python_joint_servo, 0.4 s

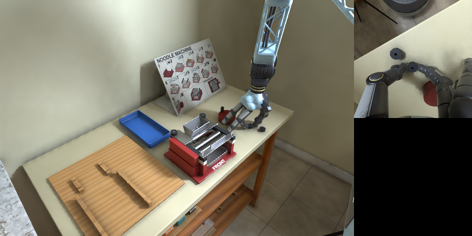R joints 20 50 -15 116 39 19 -117, 536 -303 24, 0 0 -100, 64 77 0, 23, tips 0 -25 176, 30 122 159, 0 21 178, -30 122 159. Torso joints 647. Base. Camera 275 587 697, 50 -64 -59, -80 -60 -3
arm.servo_j([0.344, 0.870, -0.266, 2.030, 0.675, 0.330, -2.047])
arm.gripper.move(0.023)
arm.move_thumb(0.000, -0.025, 0.176)
arm.move_index(0.030, 0.122, 0.159)
arm.move_middle(0.000, 0.021, 0.178)
arm.move_ring(-0.030, 0.122, 0.159)
torso.move(0.647)
base.move(0.000, 0.000, 0.000)

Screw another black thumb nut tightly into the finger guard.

arm.servo_j([0.314, 0.813, -0.305, 2.047, 0.641, 0.378, -2.015])
arm.gripper.move(0.007)
arm.move_thumb(0.000, -0.016, 0.173)
arm.move_index(0.030, 0.109, 0.169)
arm.move_middle(0.000, 0.008, 0.173)
arm.move_ring(-0.030, 0.109, 0.169)
